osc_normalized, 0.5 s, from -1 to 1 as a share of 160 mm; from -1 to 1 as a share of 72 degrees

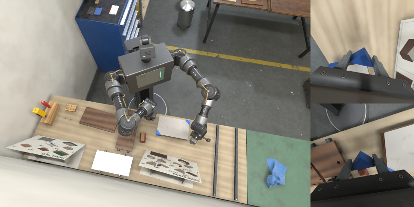R 331 -95 109, 0 0 -100, 59 81 0, 60. L 624 162 106, 0 0 -100, 50 -87 0, 60. Base. Camera 786 -252 1518, -36 16 -92, 38 92 1

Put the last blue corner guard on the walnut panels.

[-0.100, 0.396, -0.004, -0.003, -0.002, 0.476, 0.04, 0.014, -0.151, -0.084, 0.001, 0.002, -0.197, 0.04, 0.000, 0.000, 0.000]
